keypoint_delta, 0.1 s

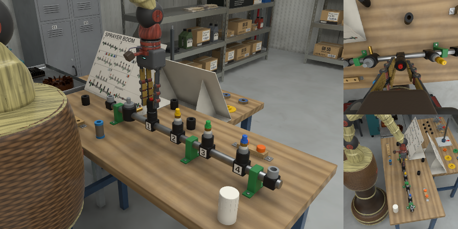R -67 413 963, -1 100 0, 67 0 -74, 32. Base. Camera 558, 0 43 90, 100 0 0

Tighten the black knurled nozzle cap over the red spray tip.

R501500501529501480468500517 B500500500
